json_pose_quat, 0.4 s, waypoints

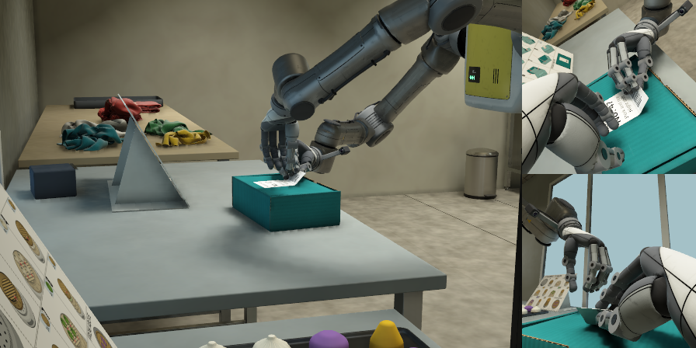R 614 -4 886, 29 86 -43, 67 14 73, 0, tips 17 43 134, 25 56 135, 7 55 134, -11 53 132. L 664 100 922, -8 -3 -100, -17 99 -2, 24, tips 15 -31 134, 24 -70 135, 7 -71 135, -12 -71 131. Base. Camera 1036 1613 1182, -20 -96 -18, -98 20 0
{"right": {"position": [0.614, -0.004, 0.886], "rotation": [0.080, -0.389, -0.749, -0.530], "gripper": 0.000, "thumb": [0.017, 0.043, 0.134], "index": [0.025, 0.056, 0.135], "middle": [0.007, 0.055, 0.134], "ring": [-0.011, 0.053, 0.132]}, "left": {"position": [0.664, 0.100, 0.922], "rotation": [0.043, 0.083, -0.996, 0.012], "gripper": 0.024, "thumb": [0.015, -0.031, 0.134], "index": [0.024, -0.070, 0.135], "middle": [0.007, -0.071, 0.135], "ring": [-0.012, -0.071, 0.131]}, "base": [0.000, 0.000, 0.000]}

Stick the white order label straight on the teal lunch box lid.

{"right": {"position": [0.613, -0.004, 0.885], "rotation": [0.081, -0.390, -0.749, -0.530], "thumb": [0.014, 0.049, 0.132], "index": [0.025, 0.054, 0.134], "middle": [0.006, 0.052, 0.132], "ring": [-0.011, 0.051, 0.131]}, "left": {"position": [0.667, 0.088, 0.917], "thumb": [0.015, -0.030, 0.135], "index": [0.024, -0.071, 0.135], "ring": [-0.012, -0.072, 0.131]}, "base": [0.000, 0.001, -0.001]}
